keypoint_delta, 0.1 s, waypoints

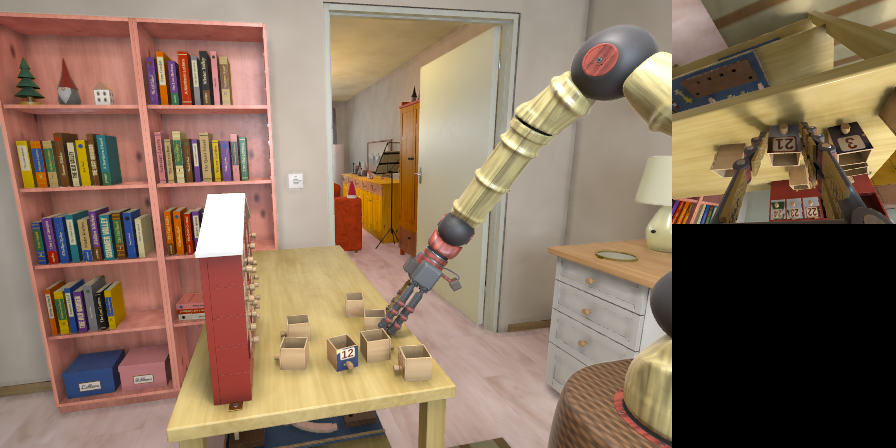R 125 412 841, -56 83 4, -6 0 -100, 49. Base. Camera 448, 0 19 98, 100 2 0

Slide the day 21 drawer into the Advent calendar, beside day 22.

R499493500498500493500500506 B500500500
